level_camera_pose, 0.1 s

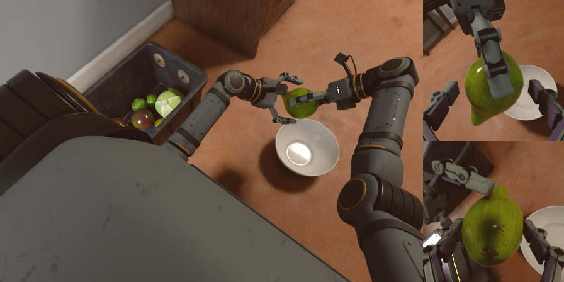R 271 567 375, -63 75 18, 76 57 31, 91. L 259 562 375, 92 39 1, -17 42 -89, 106. Camera 911, 0 91 40, 100 0 0
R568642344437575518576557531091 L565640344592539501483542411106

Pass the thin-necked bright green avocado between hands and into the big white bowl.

R568643343437576519577556531088 L552637345591541503485539409106
